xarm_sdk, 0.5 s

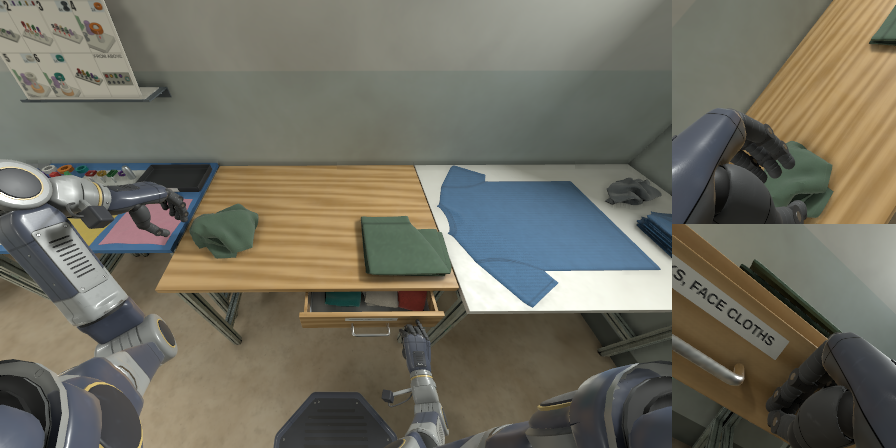R 362 -222 30, 71 -1 -71, 71 0 71, 0, tips 14 39 124, 21 48 125, 4 49 125, -12 51 122, -27 90 109. L 460 366 464, 8 -4 -100, -90 42 -9, 30, tips 14 -25 124, 21 -69 125, 4 -69 125, -13 -70 122, -28 -72 109. Base. Head 0 49. Camera 109 2 866, 66 0 -75, 0 -100 0
right.set_servo_cartesian([361.9, -222.5, 30.2, 134.8, 0.1, 89.6])
right.set_gripper_position(0)
right.move_thumb(14.0, 39.0, 123.8)
right.move_index(20.8, 48.3, 124.9)
right.move_middle(4.5, 49.1, 124.9)
right.move_ring(-12.1, 50.6, 121.9)
right.move_little(-27.0, 89.7, 109.0)
left.set_servo_cartesian([459.6, 366.4, 464.0, -174.7, -0.1, -115.0])
left.set_gripper_position(262)
left.move_thumb(14.5, -24.5, 123.9)
left.move_index(21.1, -69.2, 125.3)
left.move_middle(3.6, -68.9, 124.9)
left.move_ring(-12.7, -70.0, 121.7)
left.move_little(-27.9, -72.0, 109.4)
base.move(0.0, 0.0, 0.0)
head.move(0.1, 48.8)

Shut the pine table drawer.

right.set_servo_cartesian([408.8, -222.3, 26.6, 133.5, -0.3, 90.1])
right.move_thumb(15.3, 43.6, 123.3)
right.move_index(21.8, 49.3, 124.9)
right.move_middle(4.2, 49.2, 125.1)
right.move_ring(-12.2, 51.1, 121.9)
right.move_little(-27.5, 90.2, 109.0)
left.set_servo_cartesian([460.2, 366.2, 463.8, -174.8, -0.1, -115.0])
left.set_gripper_position(264)
left.move_thumb(14.6, -24.3, 123.9)
left.move_middle(3.7, -69.0, 124.8)
left.move_ring(-12.6, -70.1, 121.7)
left.move_little(-27.9, -72.2, 109.4)
base.move(0.0, 0.1, 0.0)
head.move(0.0, 48.8)
